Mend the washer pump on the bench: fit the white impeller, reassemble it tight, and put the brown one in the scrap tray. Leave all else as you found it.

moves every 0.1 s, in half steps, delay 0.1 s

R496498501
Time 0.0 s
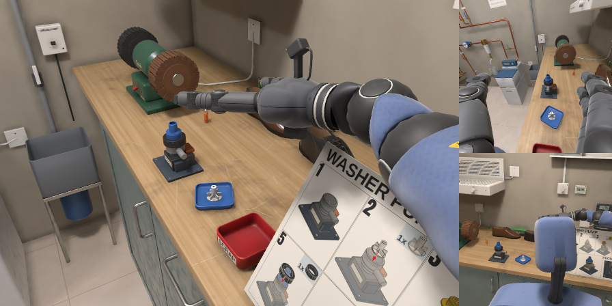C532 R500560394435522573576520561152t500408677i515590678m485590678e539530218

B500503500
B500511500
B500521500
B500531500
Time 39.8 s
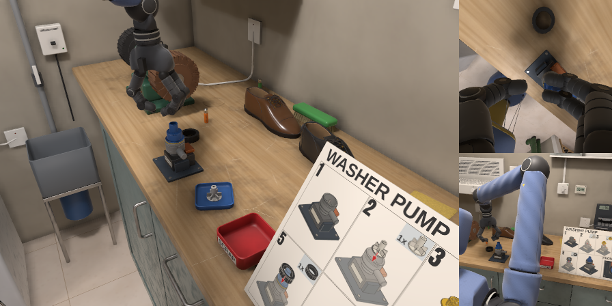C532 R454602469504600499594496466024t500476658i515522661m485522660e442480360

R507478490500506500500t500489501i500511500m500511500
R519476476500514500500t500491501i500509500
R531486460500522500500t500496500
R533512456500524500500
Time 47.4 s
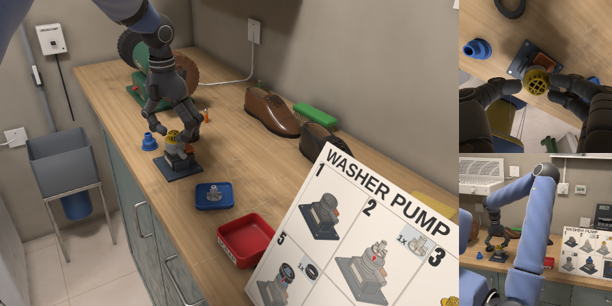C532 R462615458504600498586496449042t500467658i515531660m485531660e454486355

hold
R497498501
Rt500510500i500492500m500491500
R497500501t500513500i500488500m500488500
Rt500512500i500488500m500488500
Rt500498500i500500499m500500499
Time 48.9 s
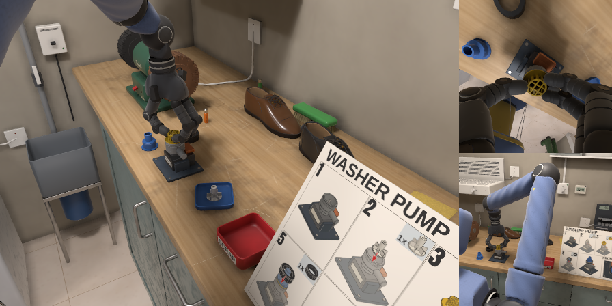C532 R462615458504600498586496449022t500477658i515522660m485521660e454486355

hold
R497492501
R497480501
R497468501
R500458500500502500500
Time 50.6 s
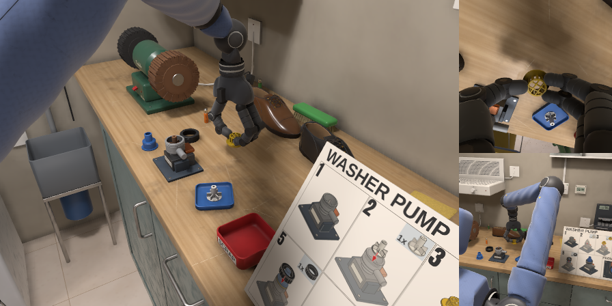C532 R503624460502600497574496433022t500477658i515522660m485521660e472504359

R496548500
R496534498
R497520501
hold
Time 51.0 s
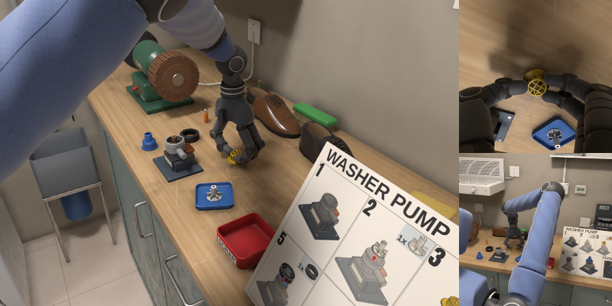C532 R503634460503600497574496433022t500477658i515522660m485521660e475508360

R497498501
hold
hold
Rt500502499i500497499m500498499
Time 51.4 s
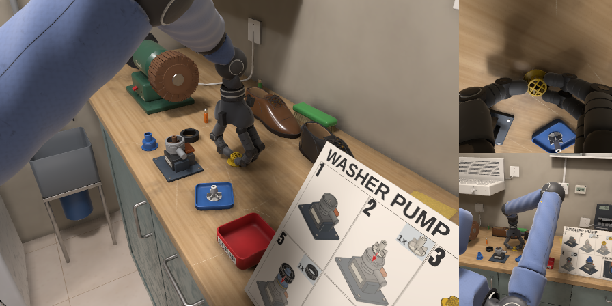C532 R503635460503600497574496433022t500477658i515522660m485521660e475508360

Rt500501500i500499500m500499500
Rt500498500i500502500m500502500
Rt500497500i500503500m500503500
Rt500496500i500504500m500504500
Ri500504500m500504500
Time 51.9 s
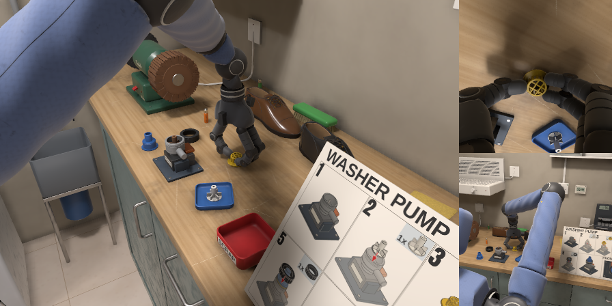C532 R503635460503600497574496433026t500475658i515524660m485523660e475508360

Rt500498500
Rt500498500m500502500
hold
Rt500499501
R497488501
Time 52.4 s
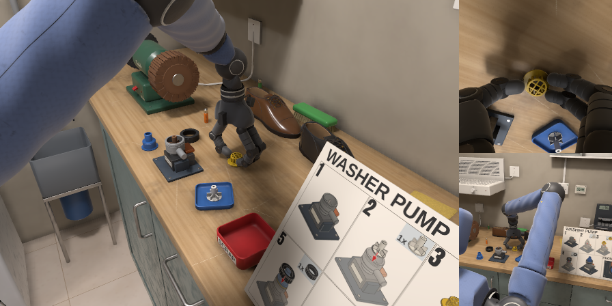C532 R503635460503600497574496433033t500471658i515527660m485527660e475508360

R497472501
R497448501
R497428501
R493416501
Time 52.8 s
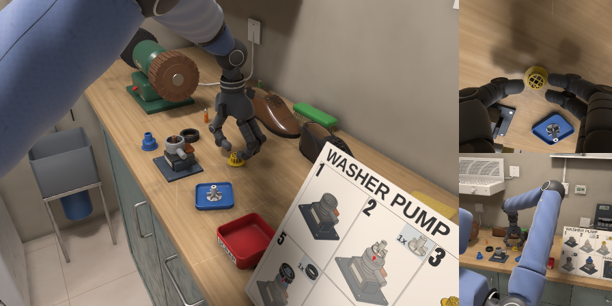C532 R503625460503600498574496433034t500471659i515527660m485527660e472504358

R488408501
R471416499500496500500
R444434497500492500500
R420458494499490502500e473468482
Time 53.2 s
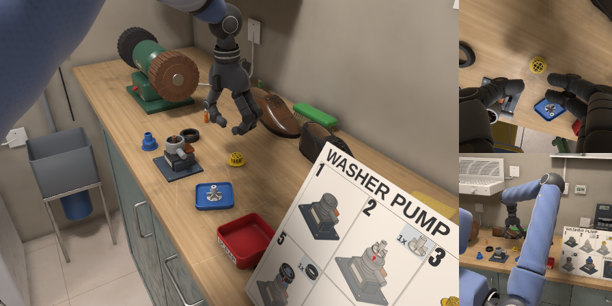C532 R496608459503600498576496435034t500471659i515527660m485527660e465495354

R410480493501488503500e483478480
R405494493501486503500
R403498492500486504500
R405500493500488504500
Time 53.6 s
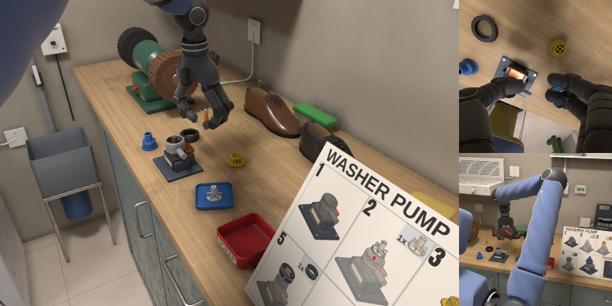C532 R476605457502600499582498443034t500471659i515527660m485527660e461490349

R411504494501488503500
R430514497501490503500
R459526497
R482528500
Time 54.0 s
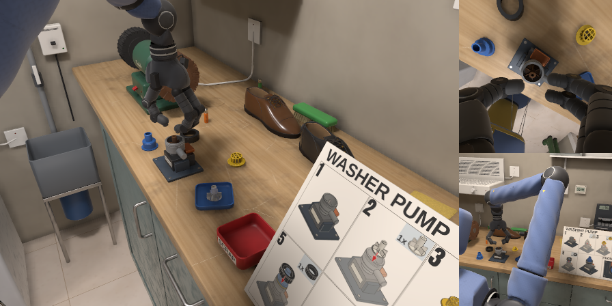C532 R462609456501600500586499448034t500471659i515527660m485527660e462490348

R495514502501500503500
R497500501
hold
hold
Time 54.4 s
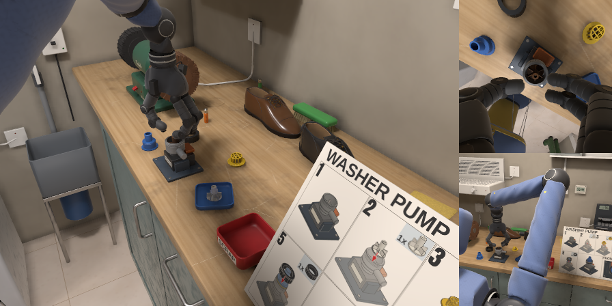C532 R462611456500600500586500448034t500471659i515527660m485527660e463491348

hold
R497506501t500505500i500496500m500496500
R497514501t500506500i500495500m500495500
R497516501i500495500m500495500
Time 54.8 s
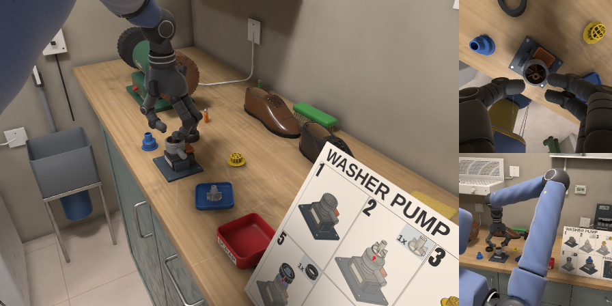C532 R462612456500600500586500448027t500475659i515525660m485524660e464492348

R497514501t500503500i500495500m500495500
R497514501t500502500
R497514501t500498499i500499500m500499500
R497508501t500501498i500498499m500498499
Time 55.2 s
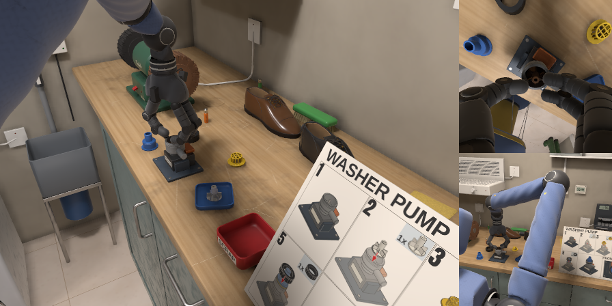C532 R462616456500600500586500448020t500477659i515520660m485520660e466494349

Rt500502500i500499500m500499500
Rt500502500
Rt500503499i500497499m500497499
Rt500503500i500496500m500496500
Rt500504501i500496501m500496501
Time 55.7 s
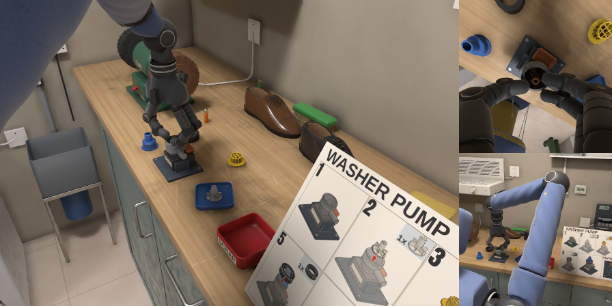C532 R462616456500600500586500448016t500480658i515518659m485518659e466494349

Rt500503501i500496501m500496501
Rt500504500i500495500m500495500
Rt500504500i500495500m500495500
Rt500504500i500495500m500495500
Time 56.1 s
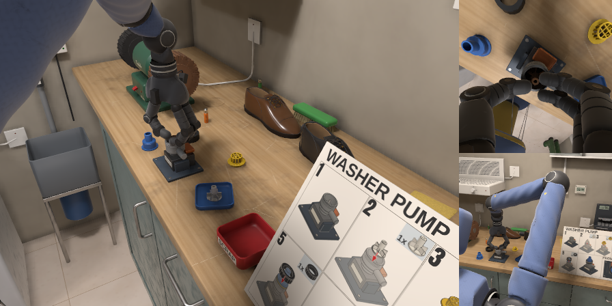C532 R462616456500600500586500448007t500484658i515513660m485513660e466494349

Rt500499500i500500499m500495500
Rt500500499i500498498m500500499
Rt500502498i500497498m500500499
Rt500503498m500500499
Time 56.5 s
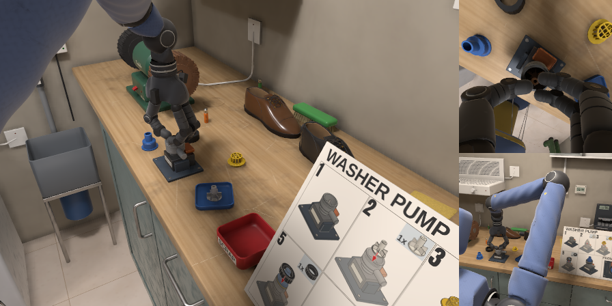C532 R462616456500600500586500448004t500484658i515513660m485509660e466494349

R496496500t500504498i500496499m500499499
R496486500
R497474501e486486497
R497460501i500495498m500499500e479480496
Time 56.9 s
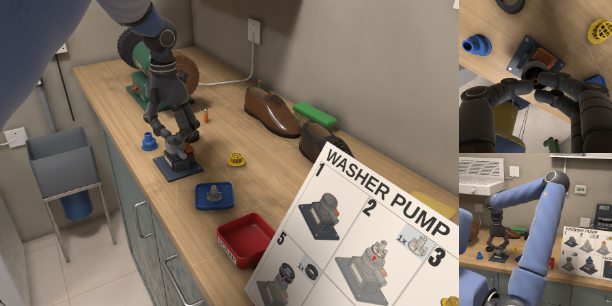C532 R462615456500600500586500448003t500485658i515513661m485509659e464492348

R503450499
R526448488500506500500
R554454478500512500500
R578474465498518499500
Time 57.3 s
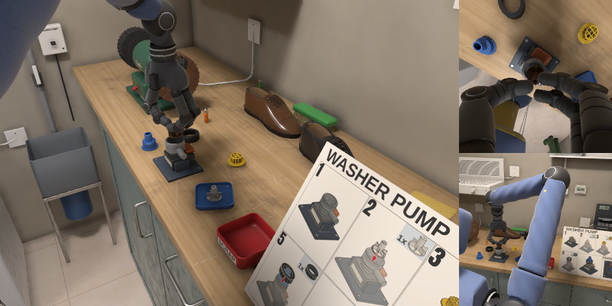C532 R466605454500600501584500446003t500485658i515513661m485508659e462489343

R591492460498522499500
R595502458498522499500
R595502458498522499500
R593502457499522497500
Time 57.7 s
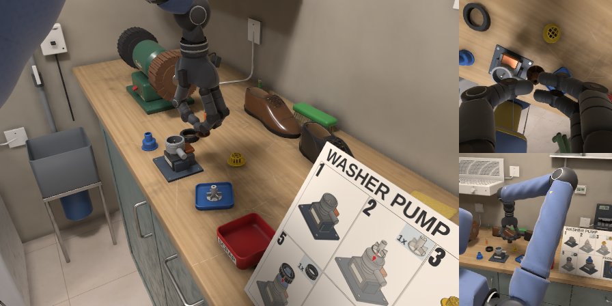C532 R486603446499600500575500433003t500485658i515513661m485508659e466491337

R593502457499522497500e520516479
R595502458501522498500e533530478
R594508460499522497500e546544478
R587528461499522497500e546546485
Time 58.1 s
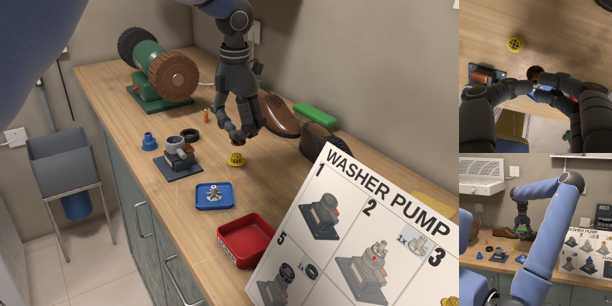C532 R507604437499600500562501422003t500485658i515513661m485508659e473497331

R574550468498518499500e539542493
R546574478498512499500
R521588490499506497500
R505584498
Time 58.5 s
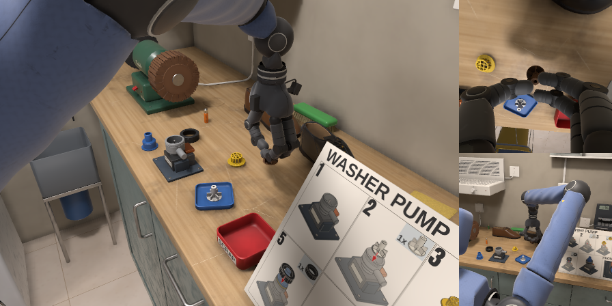C532 R522617430499600500553500415003t500485658i515513661m485508659e482507330

R498566499e546560492
R496544500e540554491
R498530499t500503499
R495512502t500502499i500496498m500501500
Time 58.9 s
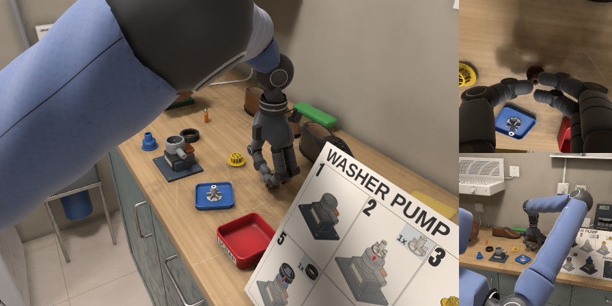C532 R523631430500600500552500415003t500485658i515513661m485508659e489516329

Rt500501500m500501501
hold
hold
R500500500i500497499
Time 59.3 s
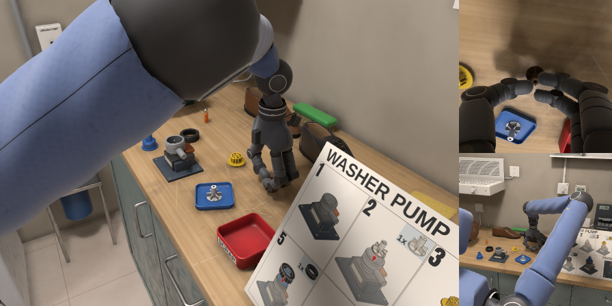C532 R522632430500600500552500415003t500485659i515513660m485509659e489516328

Rt500501500i500499500
Rt500499500i500501500
Rt500498500i500502500m500502500
Rt500496500i500504500m500504500
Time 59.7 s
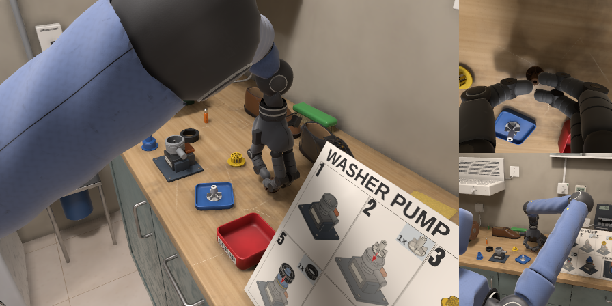C532 R522632430500600500553500415005t500484659i515513660m485509660e489516328

Rt500495500i500505500m500505500
Rt500495500i500506500m500509500
Rt500498500i500504500
hold
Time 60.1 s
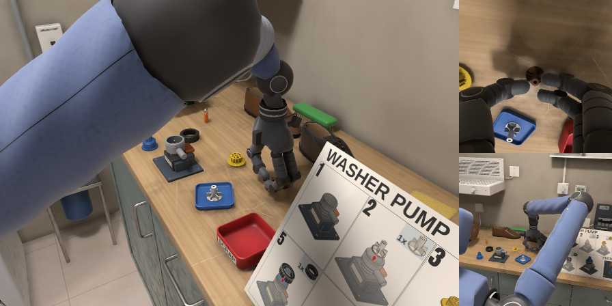C532 R522632430500600500553500415017t500479659i515519660m485517660e489516328

hold
R497494501
R497476501
R497454501
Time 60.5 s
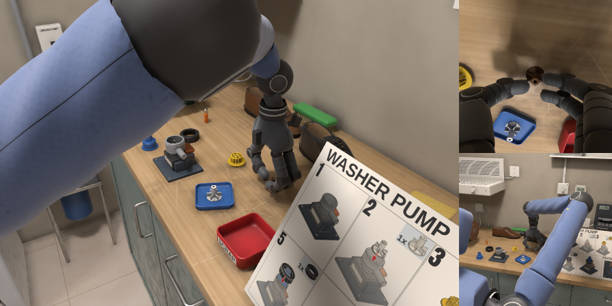C532 R522631430500600500553500415018t500479659i515520661m485519660e489515328

R495430502
R489416499500498500500
R462428492500494500500
R429454485500488500500
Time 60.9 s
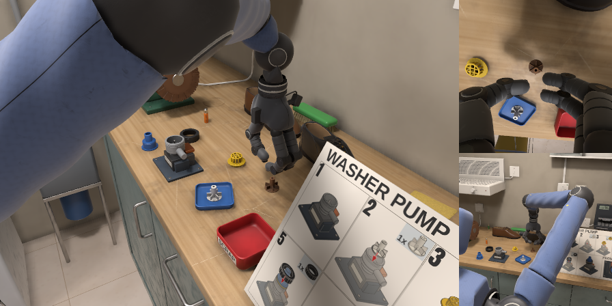C532 R519615429500600500554500416018t500479659i515520661m485519660e483508325

R409484481500484500500e484478470
R401504480497482501500
R400512481499482502500
R407512480499484502500
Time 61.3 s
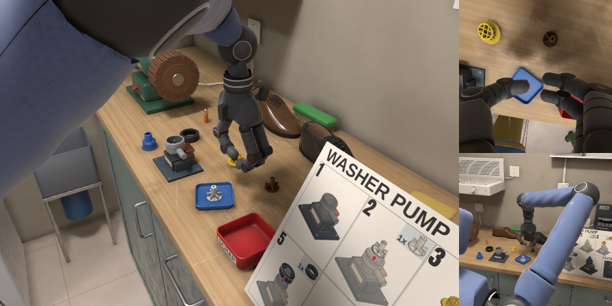C532 R499615425501600500564499424018t500479659i515520661m485519660e480504318

R426510483499488502500
R446510491499492502500
R470506496
R489500499501498503500
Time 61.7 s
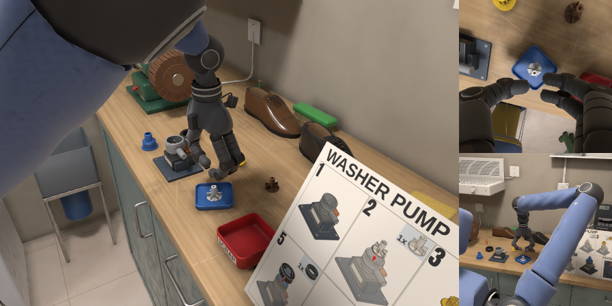C532 R487617422501600500569499428018t500479659i515520661m485519660e480504315

R497498501
hold
R497500501
R496518500
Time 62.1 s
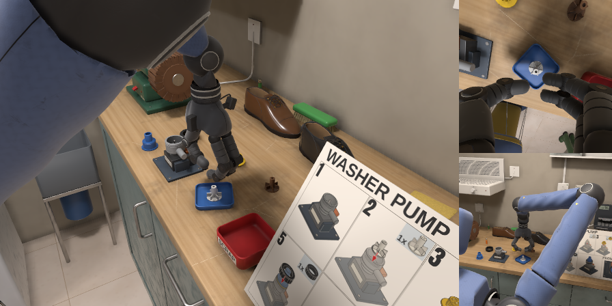C532 R487617422500600500570500428018t500479659i515520661m485519660e481504314

R496538498e513516506
R496548498
R496546500
R496540498
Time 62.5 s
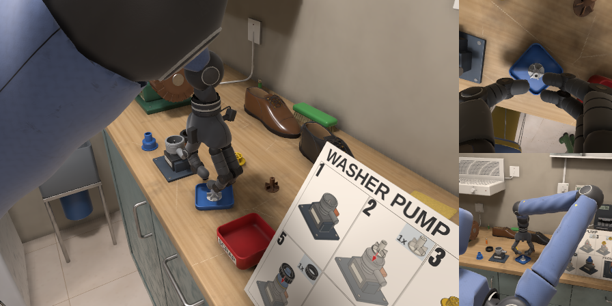C532 R487627422500600500570500428018t500479659i515520661m485519660e484508316

R496528498
R496512498
hold
hold
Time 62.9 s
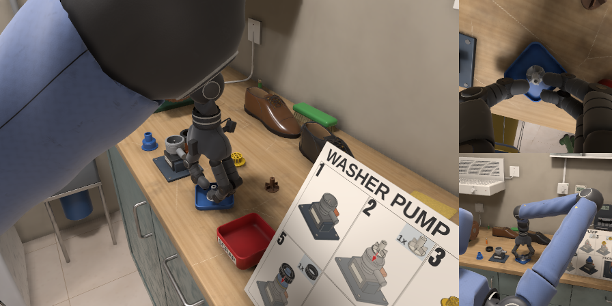C532 R487631421500600500569500428018t500479659i515520661m485519660e485510316

hold
Rt500505500i500495500m500496501
R497498501t500506500i500494500
Rm500495500
Rt500504500i500494500m500494500
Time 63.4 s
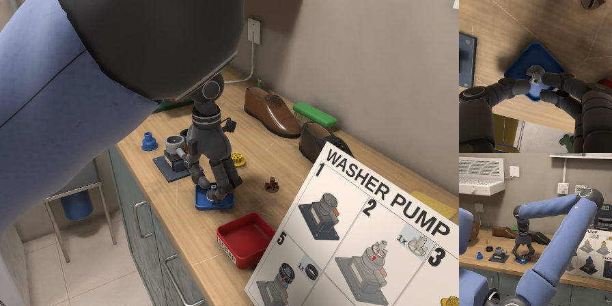C532 R487631421500600500569500428010t500484659i515516661m485516661e485510316

Rt500503500i500494500m500495500
Rt500498500i500499499m500495500
Rm500495500
Rt500502498i500497498m500499499
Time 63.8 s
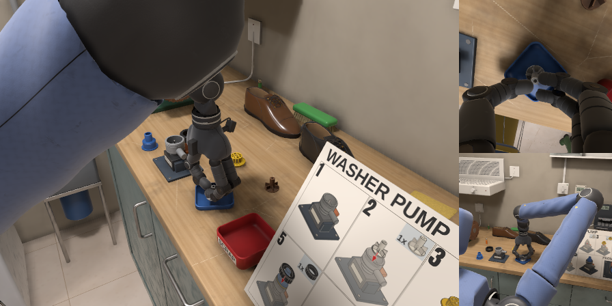C532 R487631421500600500569500428005t500484659i515513661m485510660e485510316

Rt500505498i500495498m500499498
hold
R497496501
R497484501i500495498
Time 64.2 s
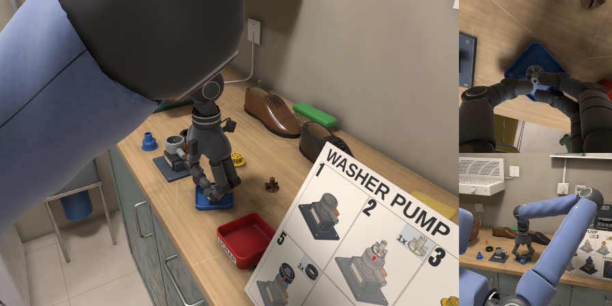C532 R487631421500600500569500428003t500485659i515513660m485508659e485510316

R497468501
R497446501498500499500
R496428503t500502499i500496499m500501501
R492410512500498500500e465458498
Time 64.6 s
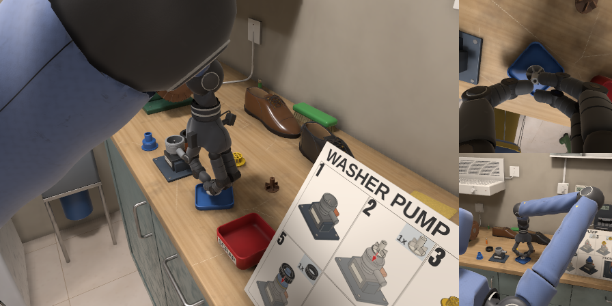C532 R487623421500600500570500428003t500485659i515512661m485508658e482506315

R483406521500496500500i500496498
R467420544498490499500
R452446565498486499500
R444474581498484499500i500496498
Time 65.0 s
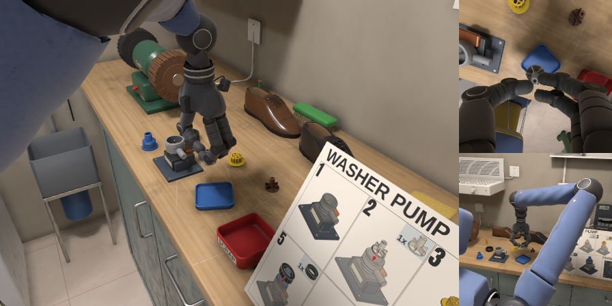C532 R482605428500600500573500432003t500485659i515512661m485509659e474497321

R439492586500482500500t500503498e482488581
R437498587500482500500m500499500e482492581
R437500582502482501500e483498579
R445510571502484501500m500499499
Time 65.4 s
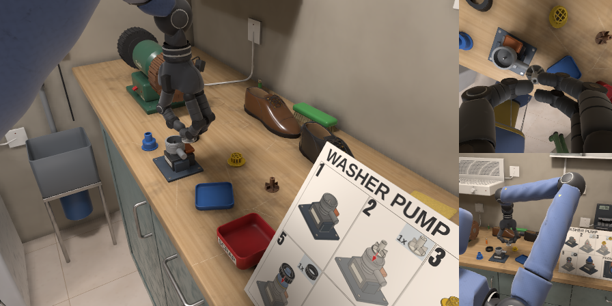C532 R469603446501600499581499442003t500485659i515512661m485509659e468494339

R456520556502488501500i500495497
R475526532502492501500
R489528513
R497516501i500496498
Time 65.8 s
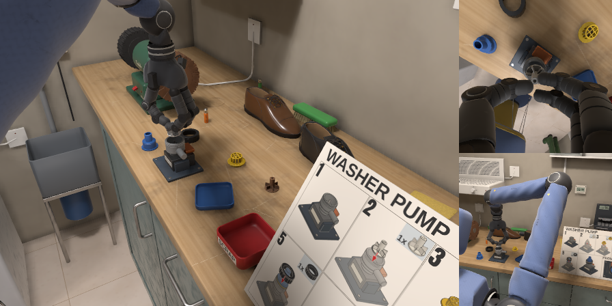C532 R462608456500600499586499449002t500485659i515512661m485508658e469496348

R497504501t500502499i500497498m500502501
hold
hold
hold
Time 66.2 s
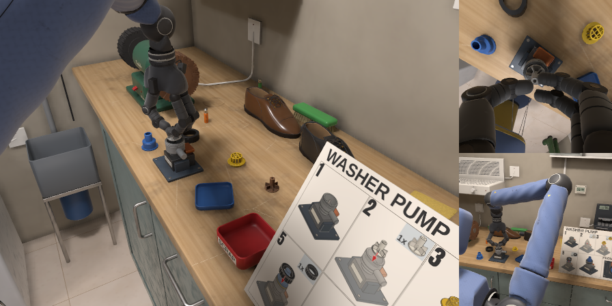C532 R462610456500600500586500449003t500485659i515512660m485509659e469497348

R497500496
R496502496
R495504497
R496506500
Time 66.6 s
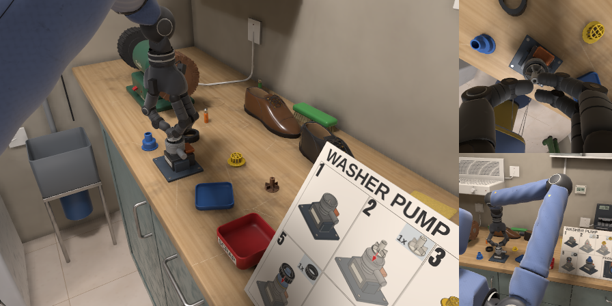C532 R461611455500600500586500449003t500485659i515512660m485510659e470497347

R497508501
R497508501
R497508501
R497508501
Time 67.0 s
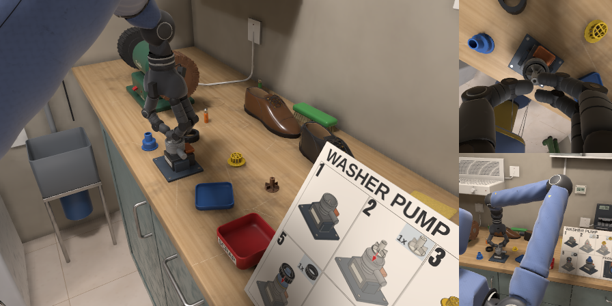C532 R461613455500600500586500449003t500485659i515512660m485510659e471498348

R497508501
R497508501
R497508501
R497508501
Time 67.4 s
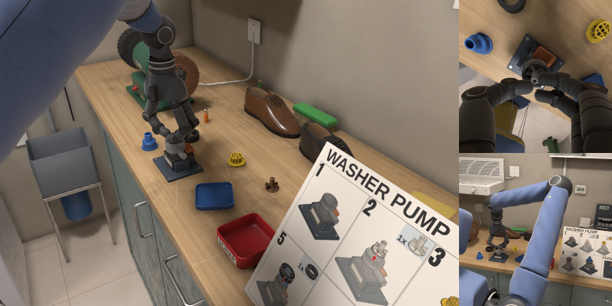C532 R461615455500600500586500449003t500485659i515512660m485510659e472500348

R496508500
R496508500i500496499m500499500
R497496501t500502499i500495498
hold
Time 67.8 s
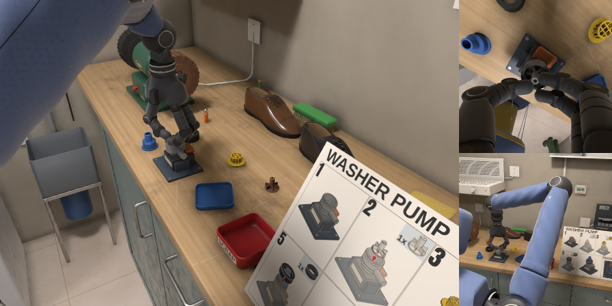C532 R462617455500600500586500449003t500486658i515513660m485509659e472500348

hold
hold
hold
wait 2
R496498500
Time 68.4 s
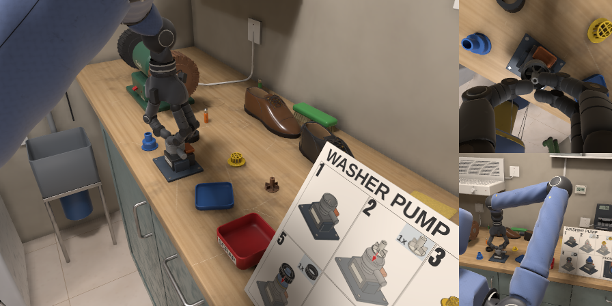C532 R462616455500600500586500449002t500486659i515512661m485509659e472500348

R496500500
Rt500503499
hold
R496500500
hold
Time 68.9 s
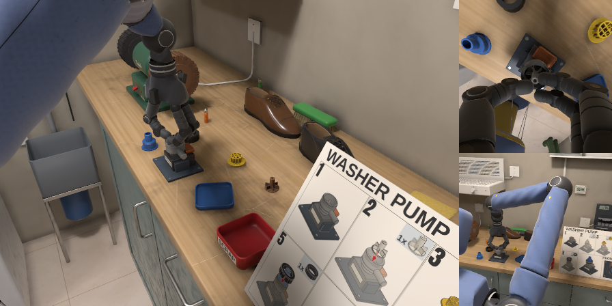C532 R462616455500600500586500449002t500486659i515513660m485509659e472500348

hold
R497502501
hold
R497502501
R497502501
hold
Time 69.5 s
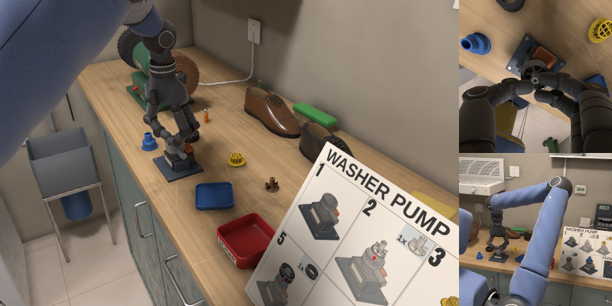C532 R462617455500600500586500449002t500486659i515513660m485509659e472500348

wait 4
R497500501
hold
hold
hold
